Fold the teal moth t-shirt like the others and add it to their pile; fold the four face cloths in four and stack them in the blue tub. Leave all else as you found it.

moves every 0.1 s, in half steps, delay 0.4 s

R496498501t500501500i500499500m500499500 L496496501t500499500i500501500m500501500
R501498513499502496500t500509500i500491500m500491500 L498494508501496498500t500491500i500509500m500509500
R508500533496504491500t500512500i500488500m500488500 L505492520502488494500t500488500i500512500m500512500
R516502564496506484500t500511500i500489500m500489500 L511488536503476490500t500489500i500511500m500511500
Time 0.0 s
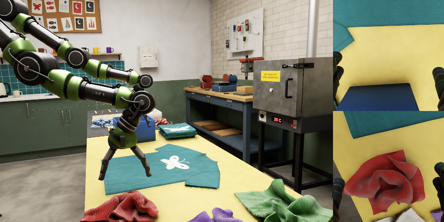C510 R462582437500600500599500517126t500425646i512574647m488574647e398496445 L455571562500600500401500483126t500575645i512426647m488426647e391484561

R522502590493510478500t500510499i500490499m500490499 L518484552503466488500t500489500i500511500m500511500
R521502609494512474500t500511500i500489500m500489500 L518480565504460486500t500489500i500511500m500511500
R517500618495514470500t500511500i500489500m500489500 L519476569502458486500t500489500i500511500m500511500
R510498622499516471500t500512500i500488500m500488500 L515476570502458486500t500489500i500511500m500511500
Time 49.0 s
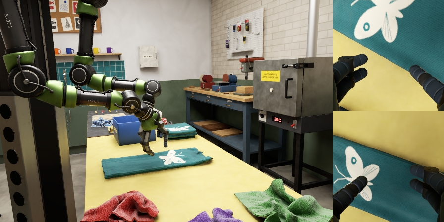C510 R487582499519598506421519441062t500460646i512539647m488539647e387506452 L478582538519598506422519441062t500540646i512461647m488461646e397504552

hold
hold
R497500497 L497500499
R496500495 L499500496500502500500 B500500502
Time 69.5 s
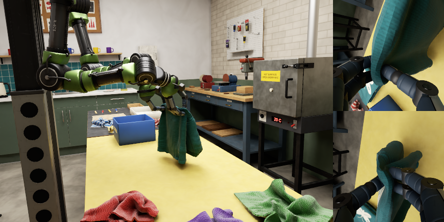C510 R514542501539589523433545440003t500488644i512508646m488508645e395504487 L494544531557575534445565447002t500497641i512477645m488479646e404503574

R540454503506478491500 L519454484501478496500
R538456502505480493500 L519458486501480496500
R532462502505482493500 L515462489501482496500
R525468503504486495500 L512470492501486496500
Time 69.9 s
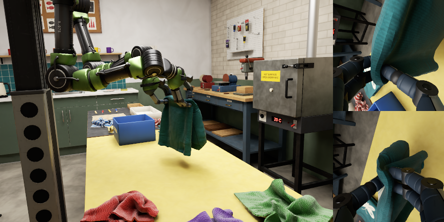C510 R521534502539587530442549435003t500489644i512508646m488508645e404506486 L498536529555573542453568443002t500497641i512477645m488479646e410500569

R518476503503490497500 L507478494501488498500
R508486501501494498500 L503486497501494498500
R504492501
hold
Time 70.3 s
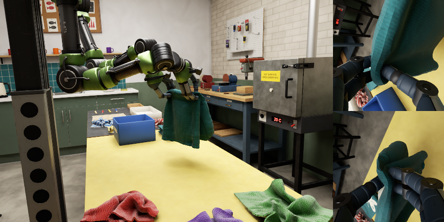C510 R527528502539585536451552431003t500489644i512508646m488508645e412506485 L501530527551571548460569439002t500497641i512477645m488479646e414498565

hold
hold
hold
L497498503
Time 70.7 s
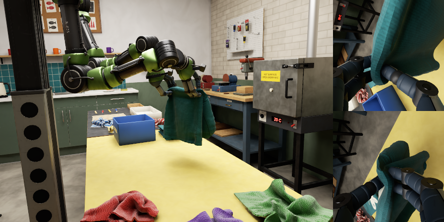C510 R529526502539584538454553429003t500489644i512508646m488508645e416506484 L502528527550571550463570438002t500497641i512477645m488479646e416497563

R496498505
L494498504
hold
hold
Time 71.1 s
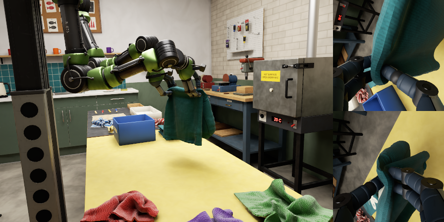C510 R529526502539584538454553429003t500489644i512508646m488508645e416506484 L502528527550571550463570438002t500497641i512477645m488479646e416497563

hold
hold
hold
hold
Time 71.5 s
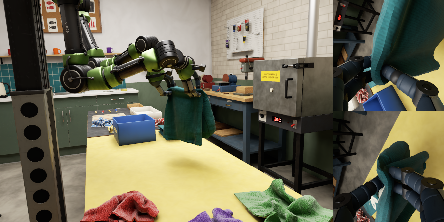C510 R529526503539584538454553429003t500489644i512508646m488508645e416506484 L501528527550571550463570438002t500497641i512477645m488479646e415497563

hold
B500500503
B500498513
B500496527
B501495541
R497498501 B501494553
B502492563
B502491570
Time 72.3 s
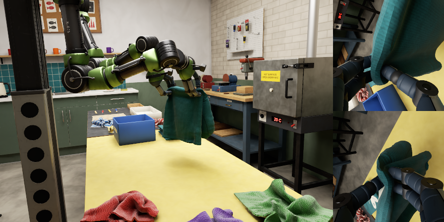C510 R529526506538584539456553428003t500489644i512508646m488508645e417506485 L502528529549571551465570438002t500497641i512477645m488479646e415497564

B502490574
B501491575
B501491573
B502491569
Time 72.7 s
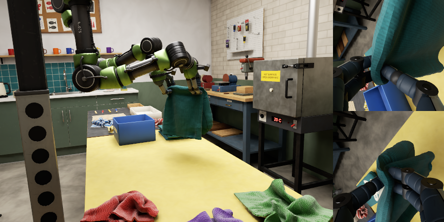C510 R533526532529584546470553421002t500489644i512508646m488508645e427506490 L502528550538571559477570432002t500497641i512477645m488479646e410497567

B502492562
B501494551
B500495539
B500497526
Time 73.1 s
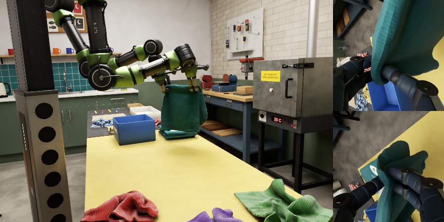C510 R532526558520584550486553417002t500489644i512508646m488508645e435506495 L498528569526571566490570429002t500497641i512477645m488479646e405497568

L496498498 B500499512
hold
hold
hold
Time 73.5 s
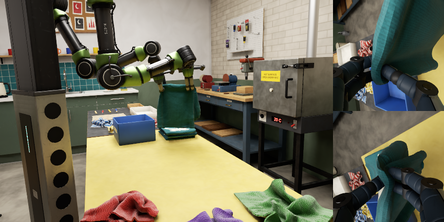C510 R528526577513584553498553415002t500489644i512508646m488508645e441506502 L492528583517571569501570428002t500497641i512477645m488479646e400497569

hold
hold
hold
hold
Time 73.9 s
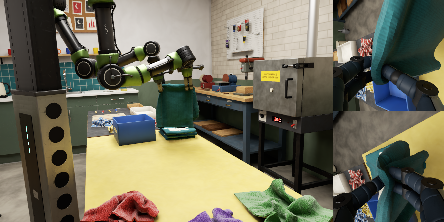C510 R527526578512584553499553415002t500489644i512508646m488508645e442506503 L492528584516571569501570428002t500497641i512477645m488479646e399497569

hold
hold
hold
hold
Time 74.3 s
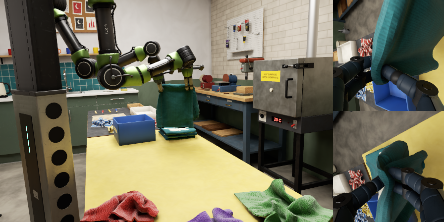C510 R528526578512584553498553416002t500489644i512508646m488508645e442506503 L492528584516571569501570428002t500497641i512477645m488479646e399497569

hold
hold
hold
hold
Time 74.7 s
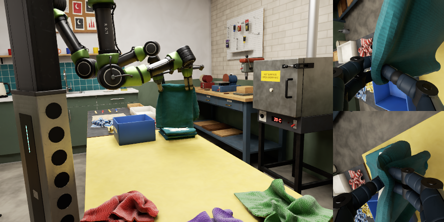C510 R528526578512584553498553416002t500489644i512508646m488508645e442506503 L492528584516571569501570428002t500497641i512477645m488479646e399497569

hold
hold
hold
hold
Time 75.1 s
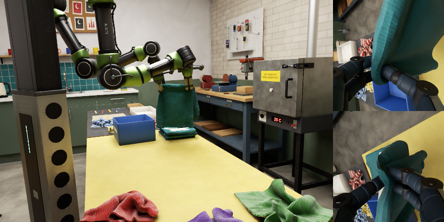C510 R528526578512584553498553416002t500489644i512508646m488508645e442506503 L492528584516571569501570428002t500497641i512477645m488479646e399497569

R499496513500498500500 L499496508500498500500
R502496526499494498500 L501496519499494498500
R506494545500490497500 L505494534499490498500
R509492560500486497500 L509494543499488496500
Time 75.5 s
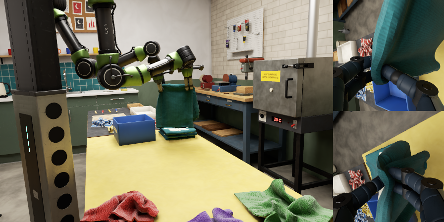C510 R528526578512584553498553416002t500489644i512508646m488508645e442506503 L492528584516571569501570428002t500497641i512477645m488479646e399497569

R511492569500486497500 L510492547499486496500
R512490571500484497500 L511490549499486496500
R511490569500484497500 L508490548498486497500
R511490569500484497500 L508490548499486498500
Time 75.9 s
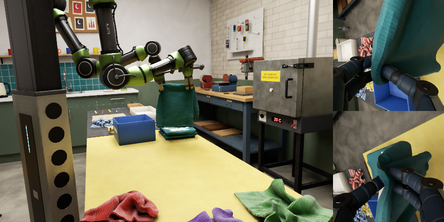C510 R529525584511584553503553415002t500489644i512508646m488508645e446506505 L493527588513571569505569428002t500497641i512477645m488479646e401496571

R509490570500486497500 L508490548500486497500
R508492571500486497500 L508490551500486497500
R505492571500486497500 L503492552499486496500
R502492570500486497500 L502494553498488497500
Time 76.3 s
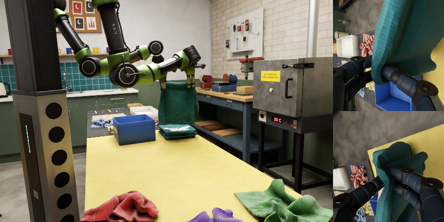C510 R531524595507584554510553416002t500489644i512508646m488508645e453506509 L495526596510571569511568428002t500497641i512477645m488479646e403495573

R498492571500488497500 L497494554499490496500
R493494572499490496500 L494494556498492494500
R489496573499492496500 L490496557498494494500
R486496569498494494500 L487496559496494495500
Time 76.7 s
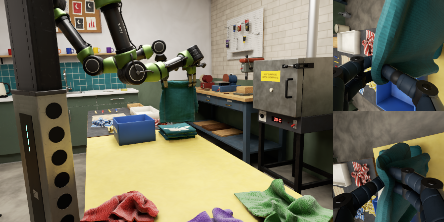C510 R533523607504584554518553417002t500489644i512508646m488508645e461503515 L496525605505572570518568429002t500497641i512477645m488479646e406493576

R484496569498494494500 L484496559496496495500
R482496570498494494500 L482496560498496494500
R482498570499494496500 L482498560499496496500
R482496570499496496500 L482498560499496496500
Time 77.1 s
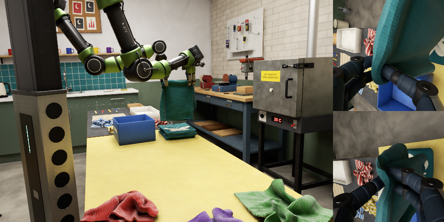C510 R532523619502584554524552418002t500489644i512508646m488508645e467501522 L496525614504572569523566429002t500497641i512477645m488479646e406493579

R481498569499496496500 L484498559498494494500
R479496570499494496500 L482498560
R479498570499494496500 L482498560496496495500
R480498571498494494500 L482498560496496495500
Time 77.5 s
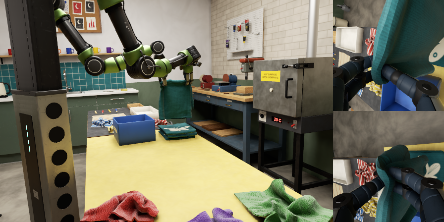C510 R529523633503585553529550418002t500489644i512508646m488508645e470498530 L494524626504573568527565429002t500497641i512477645m488479646e404494584

R482498570498494494500 L482498560496494495500
R481500569498494494500 L482500560498494494500
R481502569 L481502561496496495500
R481504569 L482504563
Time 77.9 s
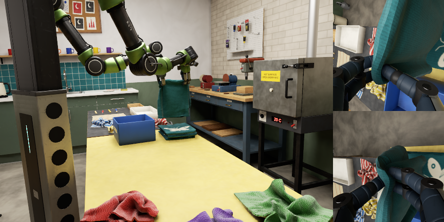C510 R527523643503585552532549419002t500490644i512508646m488508645e472495535 L491524635504574567530563428002t500497641i512477645m488479646e403494587

R481508569499500498500 L480508564496500498500
R480512567496500498500 L481512566493500498500
R481514566 L481516566493500498500
R483518565496500498500 L481518566493500498500
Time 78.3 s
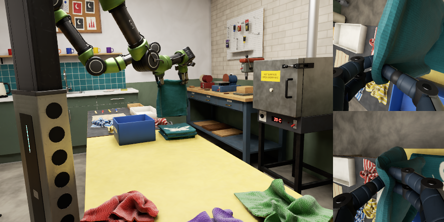C510 R524523655504586551536547419002t500490644i512508646m488508645e474490543 L489525646504576565534560428002t500497641i512477645m488479646e402494591

R485528558 L483528557493500498500
R487540547496500498500 L484538546493500498500
R490548530 L490548530493500498500
R493548515 L495548516
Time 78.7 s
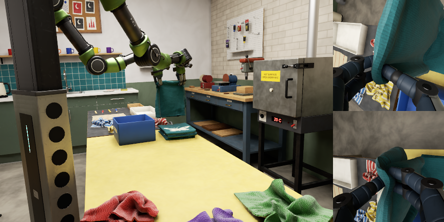C510 R521526667504587550536545418001t500490644i512508646m488508645e476485552 L486527657505578563534557426002t500497641i512477645m488480646e402493596

R495540504499500498500 L495542506496500498500
R497530500 L497530502
L497518500
R498506497
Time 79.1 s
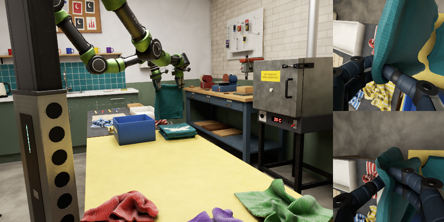C510 R520533675505588548537543417001t500490644i512508646m488508645e478477560 L484534665506580559535554423002t500497641i512477645m488480646e401492600

L498500497
hold
hold
hold
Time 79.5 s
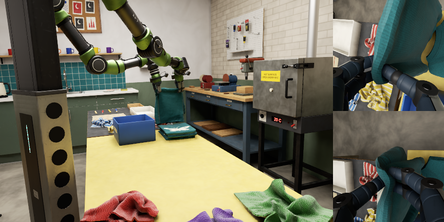C510 R520539676505588547537542417001t500490644i512508646m488508645e479474563 L484540666506581558535553423002t500497641i512477645m488480646e401492601

hold
hold
R496494495 L498498497
hold
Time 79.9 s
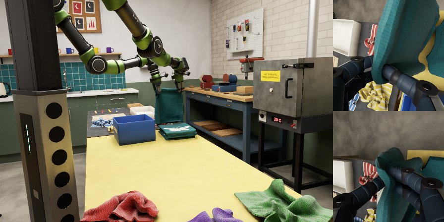C510 R519539676505588547537542417001t500490644i512508646m488508645e479474563 L484540666506581558535553423002t500497641i512477645m488480646e400492601

hold
hold
hold
hold
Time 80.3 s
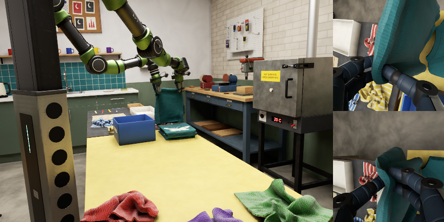C510 R519539676505588547537542417001t500490644i512508646m488508645e479474563 L484540665506581558535553423002t500497641i512477645m488480646e401492601

hold
hold
hold
hold
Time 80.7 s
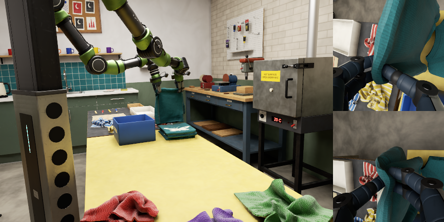C510 R519538676505588547537542417001t500490644i512508646m488508645e479474563 L484540665506581558535553423002t500497641i512477645m488480646e400492601

hold
hold
hold
hold
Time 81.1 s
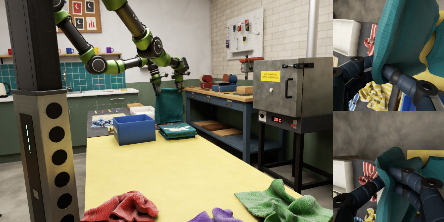C510 R519538676505588547537542417001t500490644i512508646m488508645e479474563 L484540665506581558535553423002t500497641i512477645m488480646e400492601

hold
hold
hold
hold
hold
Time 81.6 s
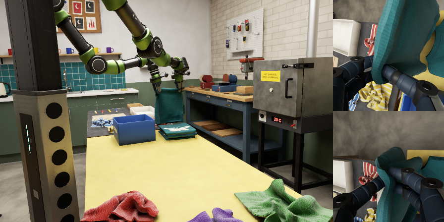C510 R519538676505588547537542417001t500490644i512508646m488508645e479474563 L484540665506581558535553423002t500497641i512477645m488480646e400492601

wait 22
R501498487 L501498487
R502500476 L503500478
R506502461 L506502464
R508502454 L508504454
R509506448 L509506448
R509510448 L509510448
R511518450 L509518451497498500500
R508524454498500501500 L508524454
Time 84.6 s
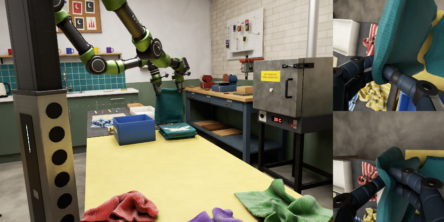C510 R520539672505588547537542417001t500490644i512508646m488508645e477479558 L485540662506581558535553423002t500497641i512477645m488480646e400493599

R508528457 L508530457
R508530457497498500500 L506532458497500500500
R506532458497498500500 L508532460496500501500
R508532460 L506532458
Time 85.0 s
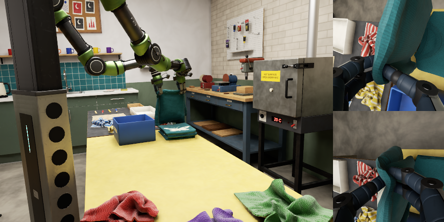C510 R522541664505588547537542417001t500490644i512508646m488508645e476484552 L487542653506581558536552423002t500497641i512477645m488480646e400494595

R506532458498500501500t500523487 L506532458
R506532458498500501500 L506532458497500500500
R506532458 L506532458
R509532458 L508530460496498498500
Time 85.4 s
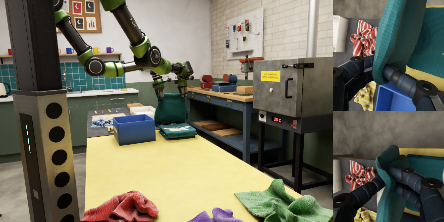C510 R524546657505589546537541417001t500490644i512508646m488508645e476487549 L489547647506582557536551422002t500497641i512477645m488480646e400495594

R508532460498500501500 L508532460
R508532460 L508532460496498501500
R506534458496498501500 L506532458496500501500
R508532460 L508532460
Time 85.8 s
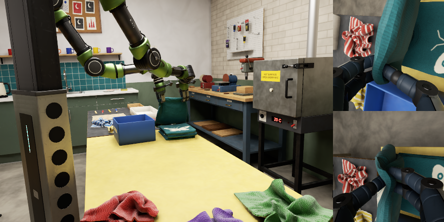C510 R525553650504589545537541416001t500490644i512508646m488508645e476490544 L490554639505583555536550421002t500497641i512477645m488480646e400495591

R508530460 L506532458497500500500
R508532460 L508532460497500500500
R506532458498500501500 L505532459497500500500
R506532458 L506532458496500498500
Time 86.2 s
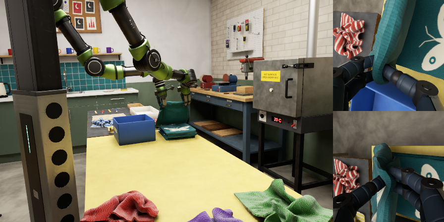C510 R527558644504589545537540416001t500490644i512508646m488508645e476491542 L492559634504584554536549420002t500497641i512477645m488480646e401495590

R508532460 L505532459496498498500
R508532460497500500500 L508532460496498501500
R506532461 L508532460496500501500
R508532460496500501500 L508532460
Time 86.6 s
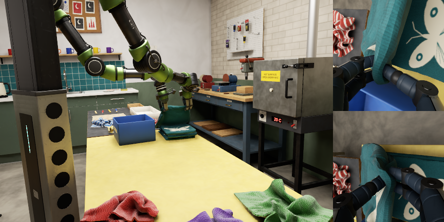C510 R529564637503590544537539416001t500490644i512508646m488508645e476492539 L494565627504585552536548420002t500497641i512477645m488480646e402494588

R508532460 L506532458497500500500
R506532458 L505532459497498500500
R506532458498498501500 L506532461
R505532459 L506530461496500498500
